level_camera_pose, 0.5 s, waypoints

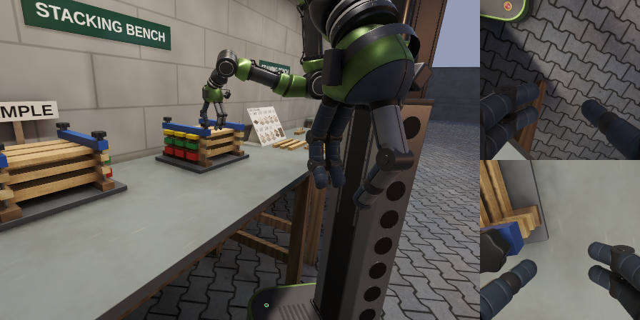R -103 145 985, 0 100 0, 74 1 -67, 45, tips 0 -29 145, 12 33 147, -12 33 147. L 119 96 256, 0 100 0, 26 0 -96, 37, tips 0 28 145, 12 -26 146, -12 -27 147. Base. Camera 354, 1 28 96, 100 -4 0
R474536496500600500574501433045t500500500i500500500m500500500 L530524314500600500526500404037t500500500i500500500m500500500 B500500500

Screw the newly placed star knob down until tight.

R464537508499600500575500433050t500496501 L530524314500600500526500404038i500501500
